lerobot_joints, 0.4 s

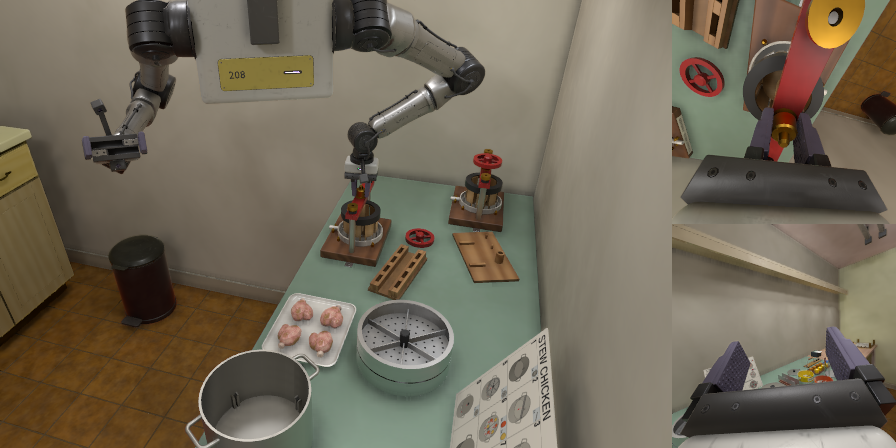R joints -59 10 25 139 -8 44 35, 199 -323 1330, 82 28 49, 28 -96 9, 94. L joints -46 58 -61 128 -22 -63 65, -93 262 1009, 0 0 -100, -33 -94 0, 27. Torso joints 741. Base. Camera 1226 -27 1757, -83 13 -54, 16 99 0
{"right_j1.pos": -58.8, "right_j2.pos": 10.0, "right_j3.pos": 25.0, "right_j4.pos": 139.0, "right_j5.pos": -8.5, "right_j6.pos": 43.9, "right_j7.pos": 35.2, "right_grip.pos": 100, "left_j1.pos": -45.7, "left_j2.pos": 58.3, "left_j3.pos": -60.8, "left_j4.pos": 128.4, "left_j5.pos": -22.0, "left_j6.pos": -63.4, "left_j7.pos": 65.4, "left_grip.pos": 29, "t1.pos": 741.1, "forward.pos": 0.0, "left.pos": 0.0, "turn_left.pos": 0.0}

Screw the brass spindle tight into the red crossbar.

{"right_j1.pos": -58.9, "right_j2.pos": 10.1, "right_j3.pos": 25.2, "right_j4.pos": 139.2, "right_j5.pos": -8.4, "right_j6.pos": 43.7, "right_j7.pos": 35.3, "right_grip.pos": 100, "left_j1.pos": -34.7, "left_j2.pos": 60.3, "left_j3.pos": -74.4, "left_j4.pos": 128.5, "left_j5.pos": -23.1, "left_j6.pos": -66.4, "left_j7.pos": 23.0, "left_grip.pos": 0, "t1.pos": 739.9, "forward.pos": 0.0, "left.pos": 0.1, "turn_left.pos": 0.0}
